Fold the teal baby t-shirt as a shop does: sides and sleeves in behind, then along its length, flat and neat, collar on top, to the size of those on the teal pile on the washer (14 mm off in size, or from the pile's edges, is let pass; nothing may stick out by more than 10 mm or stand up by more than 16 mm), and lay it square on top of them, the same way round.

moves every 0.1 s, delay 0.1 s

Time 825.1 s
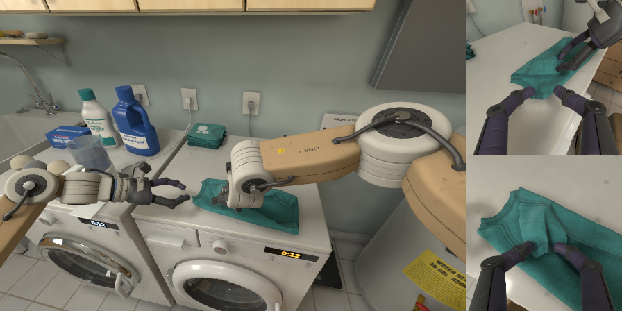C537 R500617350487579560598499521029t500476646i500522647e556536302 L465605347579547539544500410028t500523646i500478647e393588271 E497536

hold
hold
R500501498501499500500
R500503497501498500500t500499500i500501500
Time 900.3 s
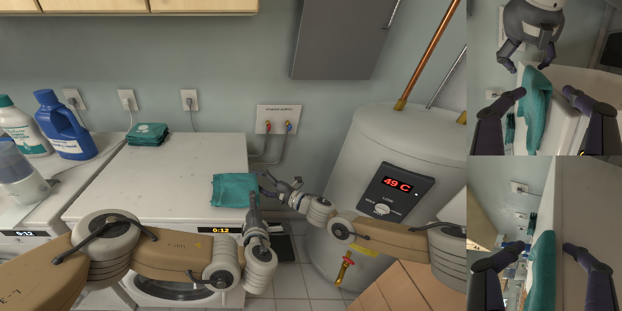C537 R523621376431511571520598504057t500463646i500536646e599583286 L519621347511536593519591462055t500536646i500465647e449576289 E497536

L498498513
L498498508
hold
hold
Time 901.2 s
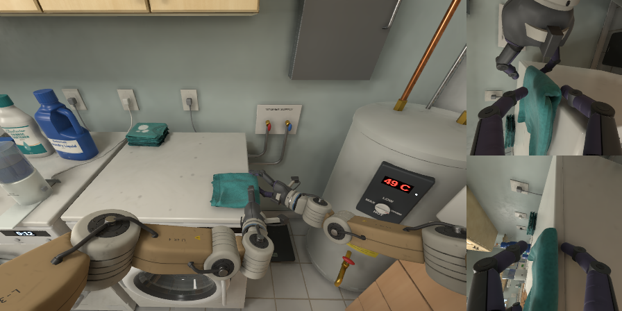C537 R521621376431511571520598504048t500467646i500532646e598584286 L519621352511536593519591462046t500532646i500469646e449576289 E497536

R498499499t500506499i500492499 L499499501t500491498i500512497
Rt500503500i500497500 L499499501t500499500i500502500
Rt500505500i500496500 L500498501t500494499i500509498
R498498499t500504501i500496501 L500498501t500498501i500500502
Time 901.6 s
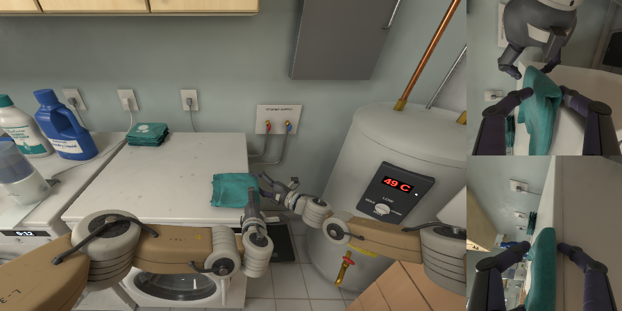C537 R521622376431511571520598504040t500471646i500528646e597584286 L519621353511536593519591462035t500527645i500475645e449576289 E497536

Rt500504500 L500498501t500495499i500506499
Rt500504499i500494499 Lt500488497i500517495
Rt500510497i500486496 Lt500484495i500524491
R499498498t500503500i500497500 Lt500486496i500520493
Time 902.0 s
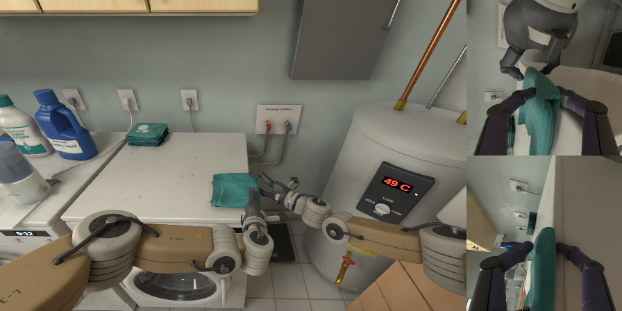C537 R521622376431511571520598504029t500476645i500522646e597584286 L519621354511536593519591462014t500517643i500487643e450576289 E497536

Rt500502500i500496499 Lt500492498i500510497
Rt500508498i500488496 Lt500496500i500504500
R500498499t500515494i500478491 Lt500498500i500502500
Rt500515494i500479491 Lt500499501i500500501
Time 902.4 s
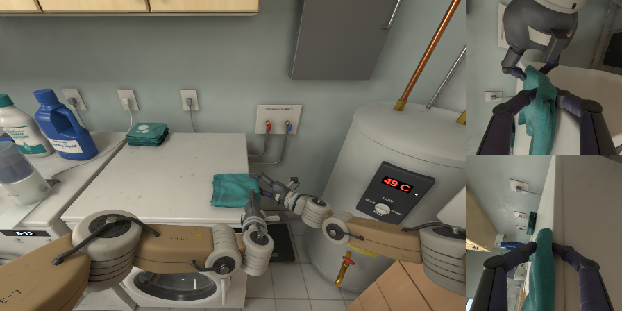C537 R521621376431511571520598504009t500485644i500511643e597584286 L519621354511536593519591462005t500513644i500491643e450576289 E497536

Rt500512496i500484493 L500499498t500504502i500494503
R500498499i500484493 Lt500500501i500500501
Lt500495498i500507498
Rt500512495i500484493 L499498499t500493497i500510496
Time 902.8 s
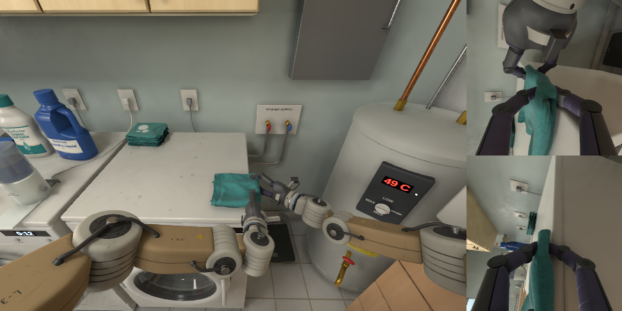C537 R521621376431511571520598504004t500487644i500508643e597584286 L519621354511536593519591462007t500514645i500490645e450576289 E497536

Lt500492497i500512495
Rt500514494i500482492 L500498498t500491497i500512495
R500498499t500515494i500481491 Lt500486494i500520490
Rt500515493i500480490 Lt500484493i500522489
Rt500516493
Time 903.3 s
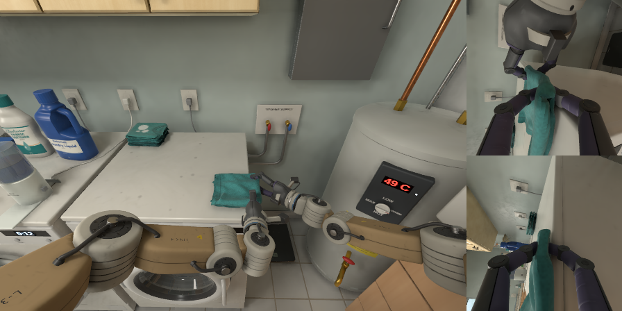C537 R521621376431511571520598504003t500488644i500508643e597584286 L520621353511536593519591462003t500512644i500492644e450576289 E497536

Ri500479490
Li500522488
Ri500479489 Lt500484492
Rt500517492i500478489
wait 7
L498498498
hold
hold
hold
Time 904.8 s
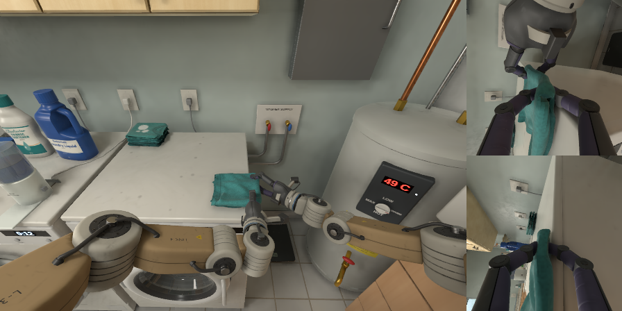C537 R521621376431511571520598504003t500488645i500508644e597584286 L519621353511536593519591462003t500512644i500492644e450576289 E497536

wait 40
R499494499500500498500 L499494499499500498500
R499490499500500496500 L498489499499499496500e496496503
R499487499500499495500i500478488 L497486499498499494500
R498487499499498494500 L497486499498499494500
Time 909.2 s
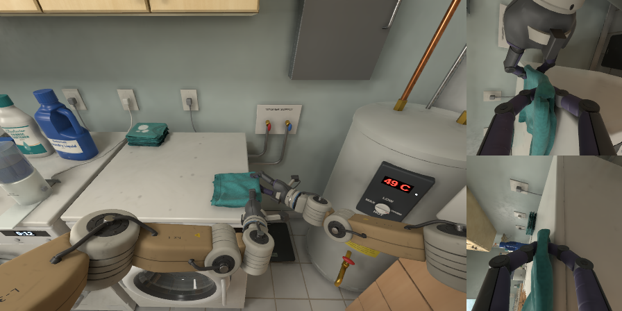C537 R521620376431513571523597504003t500488645i500508644e599582287 L519619353512537592522590461003t500512644i500492644e449575289 E497536

R497487500499498493500 L496487499498498493500
R496486499499498492500 L496487499498498492500
R495486499499498491500 L494487499497498491500
R494485499498498491500 L493486499497498491500
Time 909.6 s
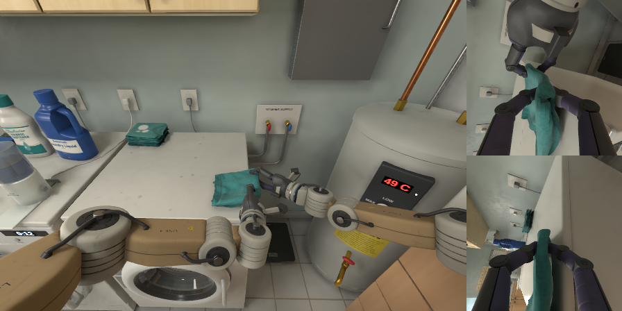C537 R520615376431522569533594503003t500488645i500508644e602573290 L518614353514539591533585459003t500512644i500492644e443575291 E497536

R493485499498498491500 L492487499497497491500
R493485498499498491500 L492487499497498492500
R492485499499497491500 L491487499497498492500
R491486499498497491500 L491487499497498491500
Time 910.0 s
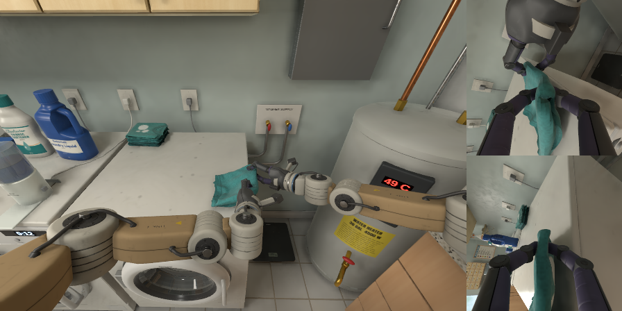C537 R518610376432531567543590503003t500488645i500508644e603567292 L516609353516542590543579456003t500512644i500492644e440576291 E497536

R490485499498498490500 L491487499497498491500
R491486498499498490500 L490488499497498491500
R491486499499498490500 L489488499497497490500
R490486499499498490500e485476511 L489487499496497488500
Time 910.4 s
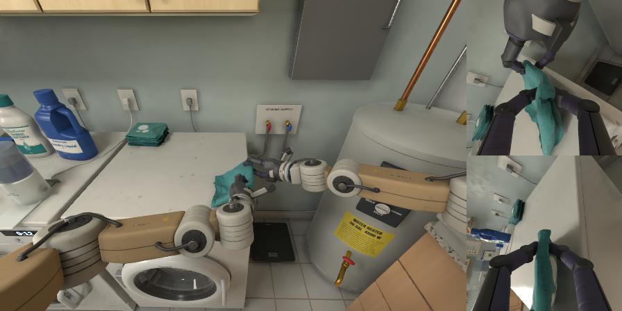C537 R515605376435541564555584502003t500488645i500508644e601559295 L512605353518544588554570453003t500512645i500492644e434579290 E497536

R489486499499499489500e485476509 L489488499496498488500
R488486498499499489500e482478509 L488488499496498488500
R487487498498499489500t500517492 L487489499496497488500
R487487499498499489500 L487488498496497488500
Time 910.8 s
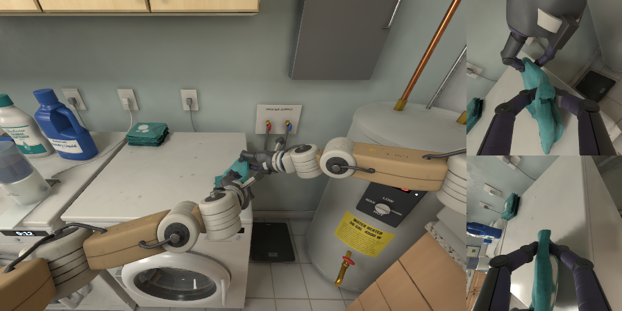C537 R510600376441552562568573503003t500488645i500508644e594548300 L507599353524547585568555451003t500512644i500492644e428586286 E497536

R486487499499499490500 L486489499496498488500
R486487499499499490500 L485489499496498488500
R485488499499499489500 L485489499496497487500
R486488498499499490500 L486489499497497488500
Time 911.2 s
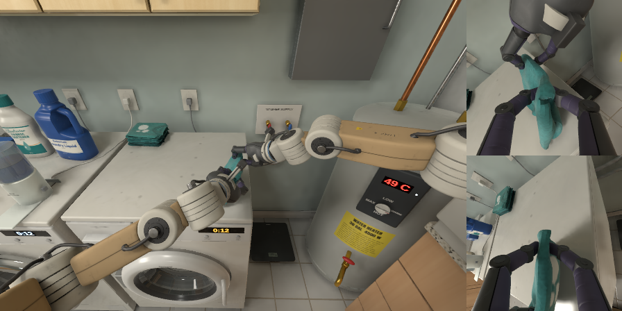C537 R506596377447560560577564502003t500488645i500508644e587542302 L503596353529548583576541450003t500512644i500492644e427592281 E497536

R491491498499499493500 L491493499498498493500
hold
L500499499500500500500
R500499499 L500499499
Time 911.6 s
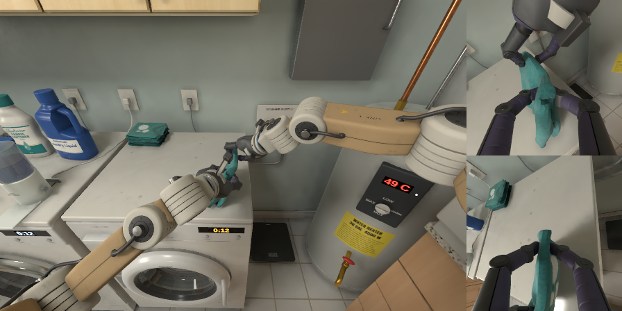C537 R502593377453566558583556503003t500488645i500508644e579537303 L499593353532548582582530451003t500512644i500492644e428597276 E497536

hold
hold
R501499498 L501498498
R504499498 L504499498 B501502501
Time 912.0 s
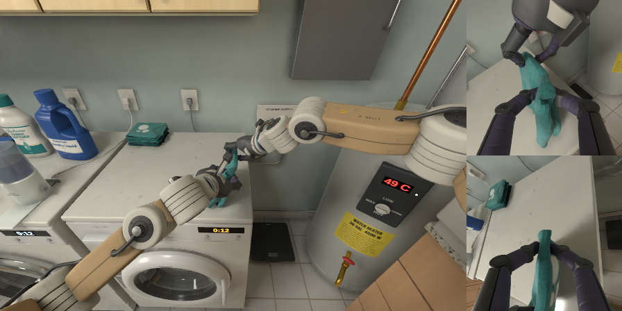C537 R502593377453566558582556503003t500488645i500508644e579537303 L499594353532548582582530451003t500512644i500492644e428598276 E497536

R508499497 L507499497 B502504503
R510499497500501500500 L509499497500501499500 B502506505
R513498496500502500500 L513499496e506496505 B503508506
R517498494 L516498494500502500500e508494506 B504510507
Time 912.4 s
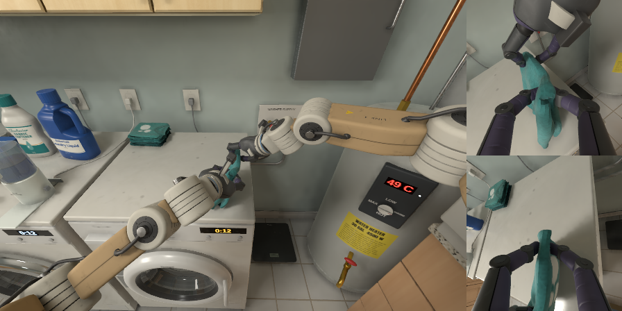C537 R505594376453566559582557502003t500488645i500508644e582537302 L502594353532547582581530450003t500512644i500492644e428596277 E497536

R520498494500501500500 L518498494 B505511508
R522498494500502500500 L520499494500502500500 B505513509
R523498493500502500500 L522498493500502500500 B506514510
R524499492500502500500 L523498492500503500500 B506515510
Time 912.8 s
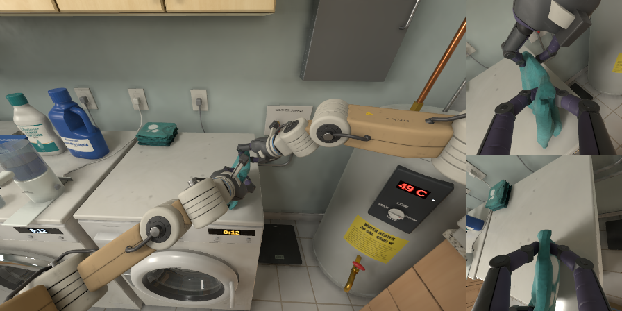C537 R513594374454566560582557500003t500488645i500508644e590537300 L509594351534547581580531449003t500512644i500492644e431593280 E497536

R526499492500502500500 L524498492 B506515511
R525499492500502499500 L523499492500502499500 B506515511
R525498492500502499500 L524498492500502499500 B506515511
R523498492500502500500 L521499492500502500500 B506515510
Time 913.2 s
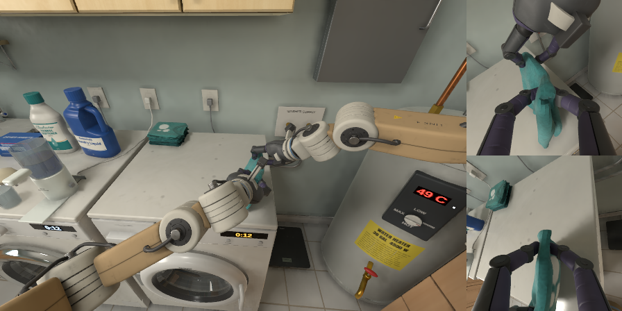C537 R524594371456566562582557498003t500488645i500508644e599537297 L519593348536547580579530446003t500512644i500492644e438590282 E497536

R523498492500502500500 L521499492500502500500 B506514510
R520498493 L518498493500502500500 B505512509
R517499494500501500500 L516498493500502500500 B504511508
R515499494500501500500 L514498493 B504510506
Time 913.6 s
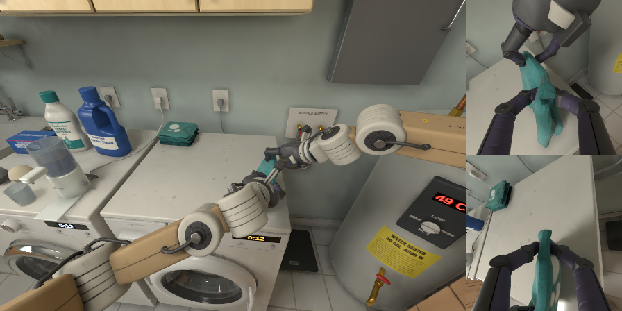C537 R535593368458566563582557496003t500488645i500508645e608537292 L530593345539548579577531444003t500512644i500492644e444588283 E497536

R511499494 L510499495500501499500 B503507505
R508498496499501500500 L507499496 B502505504
R504498497 L504498497500501500500 B501503502
hold
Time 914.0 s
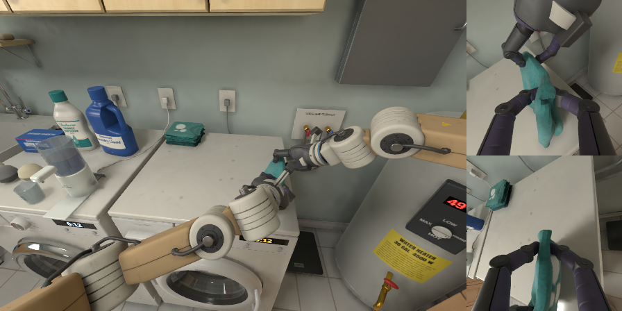C537 R539594366459566563582557494003t500488645i500508645e612537290 L534594344540547578576530443003t500512644i500492644e447587283 E497536

hold
hold
hold
hold
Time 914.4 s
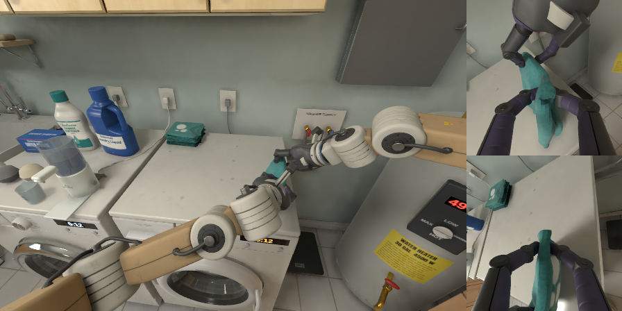C537 R539594366459566563582557494003t500488645i500508645e612537290 L534593344540548578576530442003t500512644i500492644e447587283 E497536

R499497499
R497493499500499497500 L497493499498497496500
R495487499499499494500 L496488499497495493500
R493484500499499492500 L494485499496494491500
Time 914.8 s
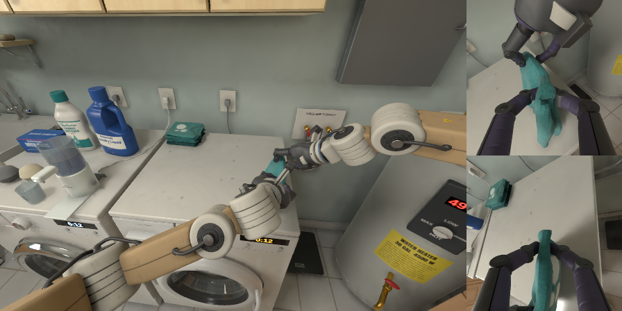C537 R538591366461568562584554494003t500488645i500508645e610535291 L533591344540547578579525444003t500512644i500492644e448587282 E497536

R492484500499499492500 L493486499496494491500
R491484500499499492500 L492486499496493490500
R490485500499499492500 L490486500496491490500
R488488500500499493500 L488489500496491491500
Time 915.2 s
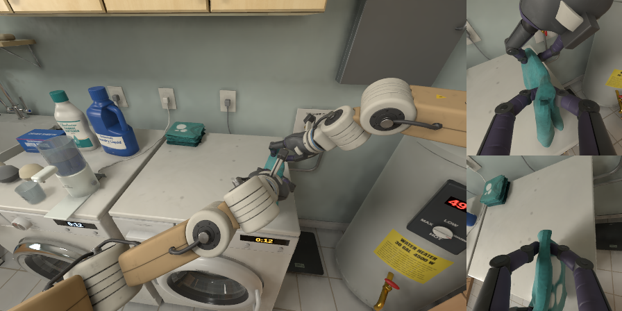C537 R536586367467572561589545495003t500488645i500508645e605529293 L531587344539547579586512450003t500512644i500492644e448588282 E497536

R487493500500499493500 L487493500496492492500
R486497501501499494500 L487498500497493492500
R485501501502499495500 L486501500497493493500
R485503501502499495500 L486504500498494494500
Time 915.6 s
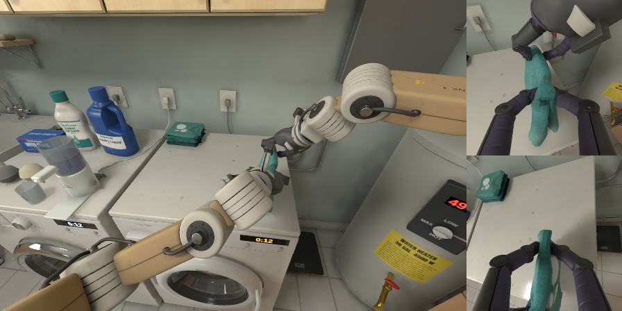C537 R530585368473575561593537497003t500488645i500508645e595525296 L525585345535547581592498461003t500512644i500492644e446588283 E497536

R485505500502499495500 L486505501498494494500
R485505500502498495500 L485505501498493493500
R485505500502498495500 L485505500497493492500
R485506500502497495500 L486507500497493492500
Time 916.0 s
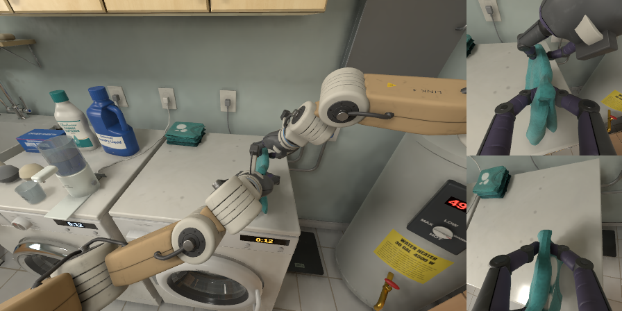C537 R525587369476575562595531500003t500488645i500508645e589525298 L520587346533547582594489469003t500512644i500492644e442588283 E497536

R485507500502497495500 L486508500497493492500
R486508501503498494500 L486508500497493492500
R486508501503498494500 L486508500497493491500
R485508500502497495500 L486508500498493491500
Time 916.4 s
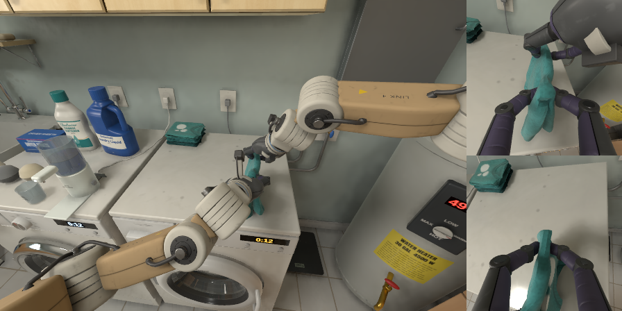C537 R519591370480575564597522505003t500488645i500508645e579526301 L514592346530547583595474480003t500512644i500492644e437590283 E497536

R486508500502497495500 L487509500498493492500
R487509500502498495500 L487510500498493492500
R487509500502498495500 L487510500497493492500
R487509500503497495500 L487509500498493492500
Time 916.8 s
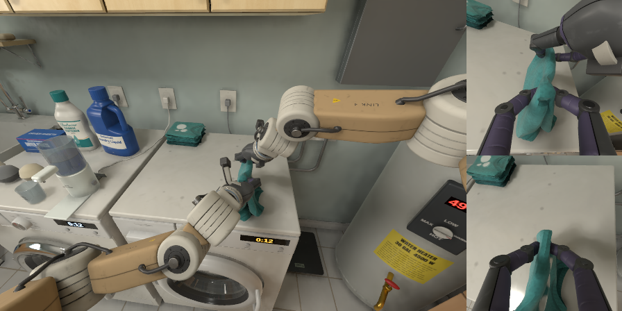C537 R514595370483575564598516508003t500488645i500508645e574527302 L509596347528546584593464489003t500512644i500492644e433591283 E497536

R487510500503497494500 L488510500498493492500
R487510500502497494500 L488510500498493492500t500484493
R487510500502497495500 L488510500498494492500
R488510500502497495500 L488510499498495493500i500522488e498515487
